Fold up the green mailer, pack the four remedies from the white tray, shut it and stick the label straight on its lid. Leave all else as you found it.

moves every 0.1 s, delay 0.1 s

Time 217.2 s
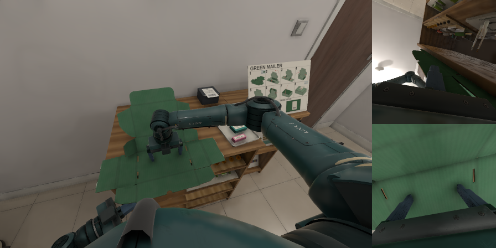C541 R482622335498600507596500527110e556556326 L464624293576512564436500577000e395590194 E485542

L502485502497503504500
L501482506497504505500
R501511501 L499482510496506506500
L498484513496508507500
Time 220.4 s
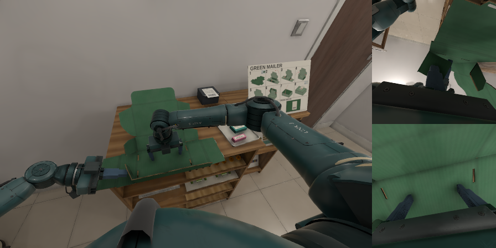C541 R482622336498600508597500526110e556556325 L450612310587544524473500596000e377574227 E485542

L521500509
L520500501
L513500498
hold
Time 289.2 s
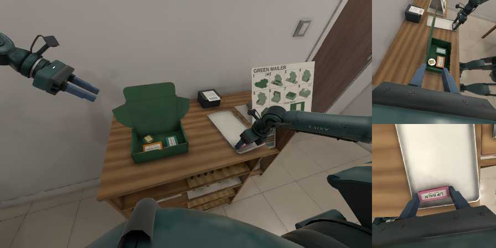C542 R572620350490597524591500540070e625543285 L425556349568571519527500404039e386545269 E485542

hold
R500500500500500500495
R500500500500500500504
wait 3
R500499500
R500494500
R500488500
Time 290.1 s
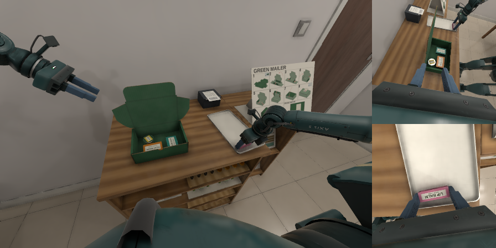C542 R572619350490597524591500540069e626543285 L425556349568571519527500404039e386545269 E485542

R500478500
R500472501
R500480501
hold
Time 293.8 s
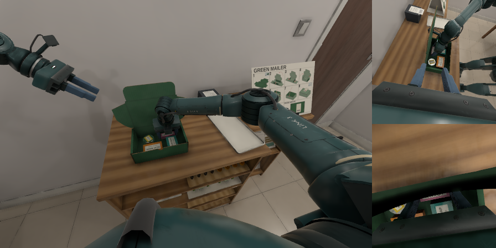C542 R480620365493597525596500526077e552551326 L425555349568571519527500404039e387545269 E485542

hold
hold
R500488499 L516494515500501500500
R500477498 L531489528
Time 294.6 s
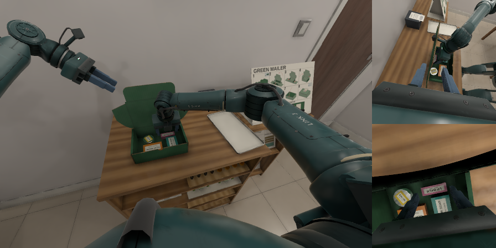C542 R481613362493597525596500526077e555547327 L441555361569570518526500403035e398542281 E485542

R505498471 L523522507500500500493
R506498465499500500497 L515514505501499500493
R507498462 L507507502500499500493
R507498464 L502502500500500500493
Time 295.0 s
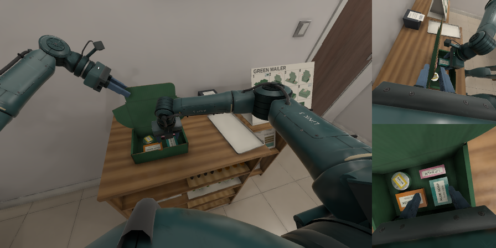C542 R483612348493597525596500526070e560546327 L448562364568571518526500404021e401545282 E485542

R505500474 L500500499501500500493
R504500484 L500499499502500501493
R502500493 L500500499504500501494
L500500498507500502496
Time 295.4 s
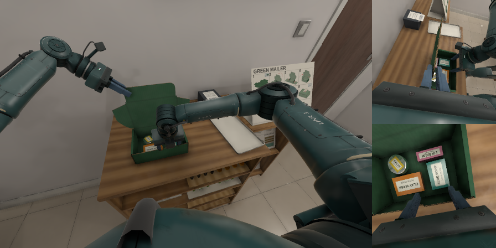C542 R485612340493597525596500526070e562546327 L448562363568571521526503403007e399546281 E485542

L500501496514500504497
L501501494521500505500
L501502493524500506500
L501503493524500506500
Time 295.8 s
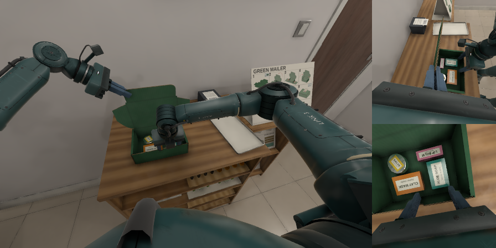C542 R485612340493597525596500526070e562546327 L448562361563568536525526407003e394550276 E485542

L501503494525499506497e480513474
L501504495525499506500e481512473
L501505495525500506500
L501505496525500506500
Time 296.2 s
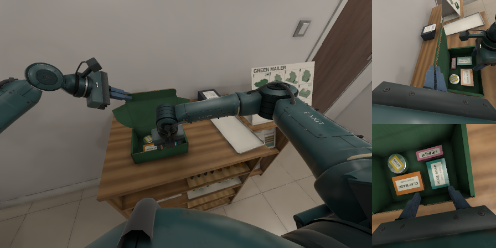C542 R485611340493597525596500527070e562546327 L449563358557555561520563425002e384556262 E485542

L501505496526500506500
L501506497525500506500
L501506497525499506500
L500506498525499506500
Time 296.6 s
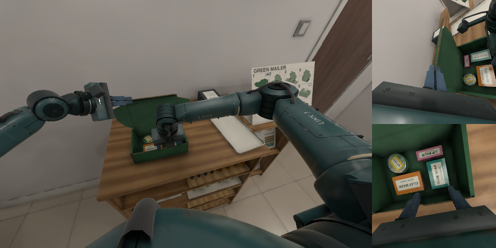C542 R485611340493597525596500527070e562546327 L450565357553538576513585449002e381562255 E485542

L500505498525499506500
L500505499525500506500
L500505499526500505500
L499505500526499505500
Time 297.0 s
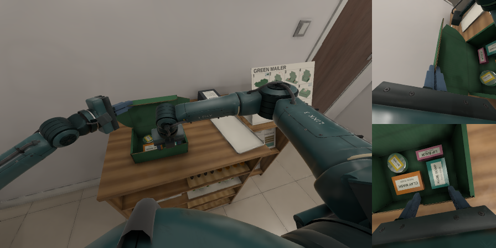C542 R485611340493597525596500527070e562546327 L450568356551513585504598483002e381570247 E485542

L499505501526499505500
L498505502525499505500
L498506502526498505500
L498505502526498505500
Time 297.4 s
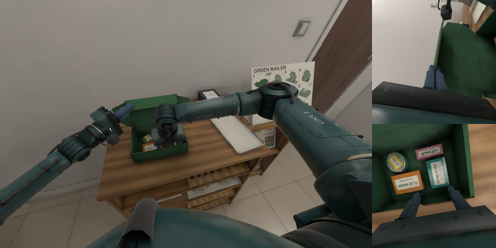C542 R485611340493597525596500527070e562546327 L450571356551487585494598519002e386582243 E485542

L498506503526498505500
R500497500 L498504503522499504514
R499480504500501500500 L499501501508499501510
R499461508500502501500 L501497499493499497516
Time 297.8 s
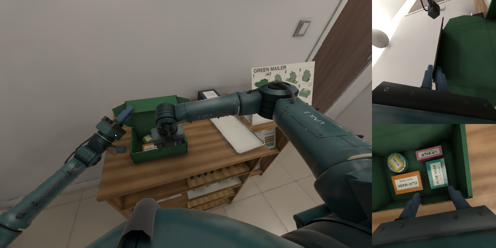C542 R485610340493597525596500527070e562546327 L449573357553464577487586549013e394590243 E485542

R504457510499506502500 L502496498482500495500
R509462510497510503495 L502495498476500494519
R515471511495516505500 L500495496475500494500
R520477512493521506495 L498494493475501493511
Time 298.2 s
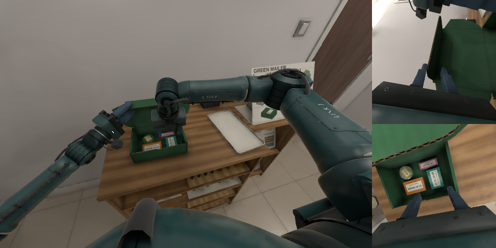C542 R487592344492597523599504516065e565538327 L450571356550482585493597524036e390587242 E485542

R523480513492524507500 L496492491474501493500
R524479513492525508496 L494490488473500494500e476460500
R524478513492525508500 L488486481473500494500e474453493
R524478514492526508496 L483483476474501494500e475449488
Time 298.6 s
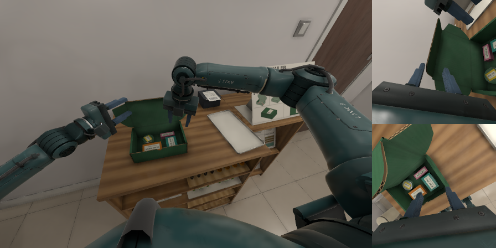C542 R498582350487598514595516474056e578536324 L446566350550514586505598481045e378568241 E485542

R523478514492526507500 L483486480479500495500
R522480514492524507497 L489491487485500497500
R517484515493521506500 L495496495491500499500
R510488516493518505497 L497499500494500500500
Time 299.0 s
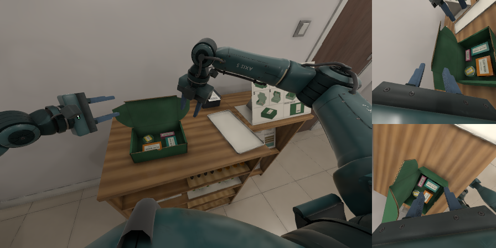C542 R508574356480598508578521440049e585534322 L441561344551531580511590458045e373557237 E485542

R503491522491519504500 L493502505489498501500
R499491530488522504497 L489504508481496502500
R498491534487523505500 L487504510475495502500
R498492535487524505497 L486504510473495502497
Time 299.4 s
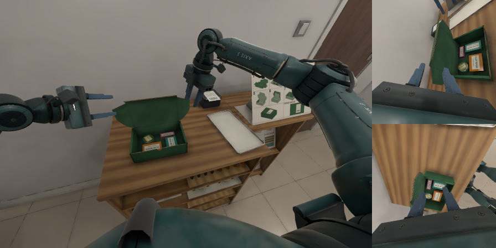C542 R508570366476597500557514419043e582534323 L438563346547548574512580441045e373554241 E485542

R497492535487524505500 L485504510473495502500
R496492533488522505500 L485504509473494502500
R498495521493514503500 L485504508473494503500
L485503508473494503500
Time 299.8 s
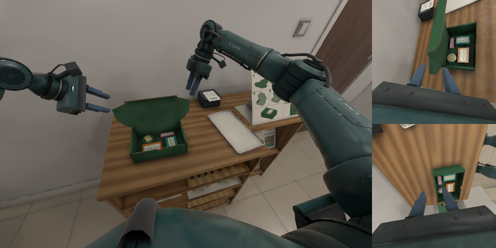C542 R507567379467594491528500404040e570532326 L431564350540575553517551415042e378549255 E485542

L486502508473495502500
R500500501 L486502507474495502500
L488502506478495503500
L491501505483496502500
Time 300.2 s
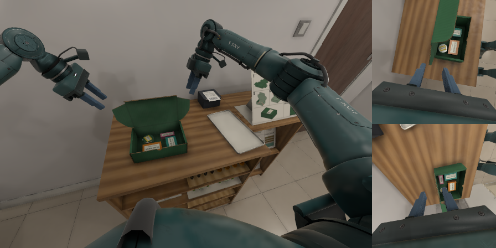C542 R507567380467594491526500403040e568532326 L425565353535592520524512404042e390539273 E485542

L495500503490498501500
L498501503495499501500
L503505508497499501500
L508508513498499501500
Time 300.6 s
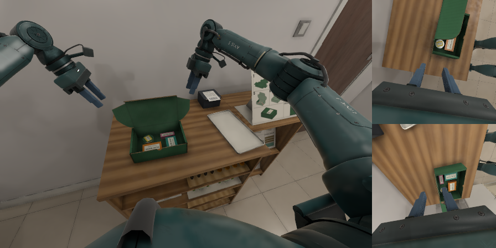C542 R507566380467594491526500403040e568532326 L424566355533594510526501403042e395537278 E485542

L507506511
L502502504499500500500
hold
hold
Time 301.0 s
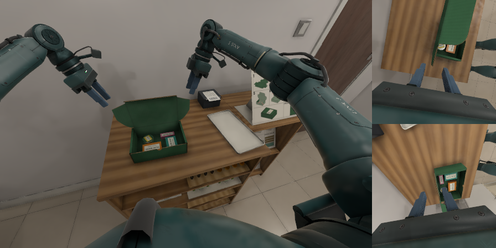C542 R507567380467594491526500403040e568532326 L426567357533594508526499403042e399537281 E485542

R498507496501501501500 L504510502502501500496e497503498
R496515493503502501493 L507520503504502501491e494507497
R493524494 L508525503e498513498
R490528496501501500483 L508524503501501500485e501514500
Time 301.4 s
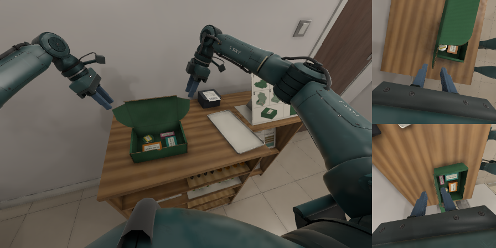C542 R505572378466594495524503403033e571535326 L428573358532594511524503403033e397539280 E485542

R491524498 L507520503e502510501
R495514499 L504513502
R498507499 L502506500
hold
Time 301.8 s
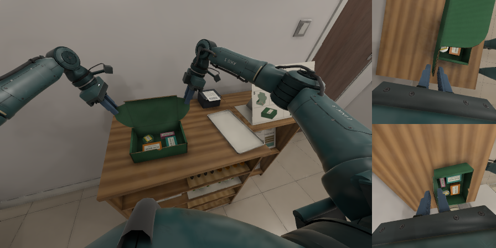C542 R503579378466594495524503403018e571538326 L430580359533594511523503403018e398542280 E485542

L500500500
R501500500500500500482 L500500500500499500482
hold
R500500500 L500500500500500500500
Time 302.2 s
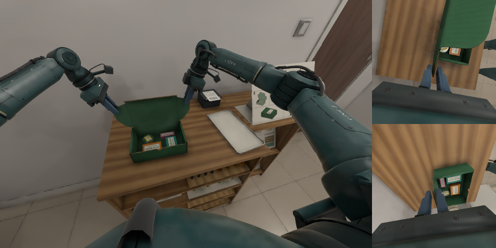C542 R503579378466594495524503403005e571539326 L430580359533594511524503403004e398543280 E485542

hold
hold
hold
R500500499499506500500 L500500499499494500500
R500500497498512500500 L501500497498488499500
